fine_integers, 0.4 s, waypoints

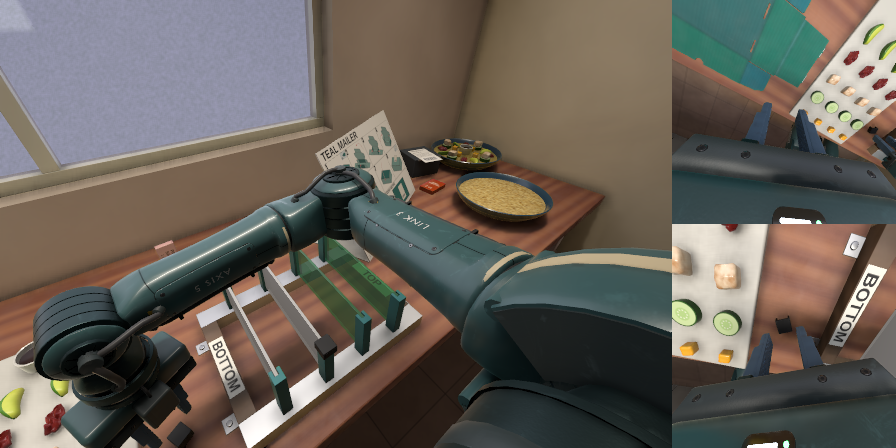R 350 42 60, 0 0 -100, 43 -90 0, 35. L 342 417 217, 0 0 -100, 30 -95 0, 35. Base. Camera 99 -52 493, 65 -48 -59, -60 -80 0
35004,4150,5992,-30627,-6990,-41,3458,34211,41737,21733,-31022,-4754,7,3458,0,0,0

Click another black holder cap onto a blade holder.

35031,4140,1503,-30625,-6978,-44,3458,34208,41738,21731,-31021,-4755,7,3458,14,20,0
